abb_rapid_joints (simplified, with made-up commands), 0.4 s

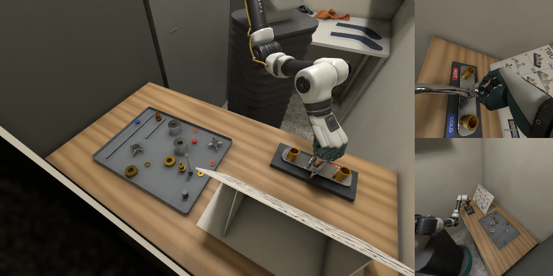R joints 33 0 79 5 -76 -8, 610 -222 113, 0 -1 -100, 99 14 0, 6, tips 14 38 123, 23 74 125, 6 44 124, -10 43 56, -22 42 51. Torso joints 448. Base. Camera 807 -640 589, -61 20 -76, 36 93 -4
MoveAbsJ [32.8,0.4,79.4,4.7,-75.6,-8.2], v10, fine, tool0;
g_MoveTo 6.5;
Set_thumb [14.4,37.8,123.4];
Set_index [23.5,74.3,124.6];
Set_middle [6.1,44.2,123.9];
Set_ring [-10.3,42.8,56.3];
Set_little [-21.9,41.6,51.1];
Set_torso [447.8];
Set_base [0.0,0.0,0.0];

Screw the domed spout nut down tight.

MoveAbsJ [32.9,0.6,79.4,5.1,-75.7,-8.2], v10, fine, tool0;
g_MoveTo 0.0;
Set_thumb [18.4,64.9,112.4];
Set_index [22.5,64.2,123.6];
Set_middle [3.2,34.3,117.1];
Set_ring [-10.4,43.1,56.1];
Set_little [-21.4,41.5,51.2];
Set_base [-0.2,-0.1,0.0];
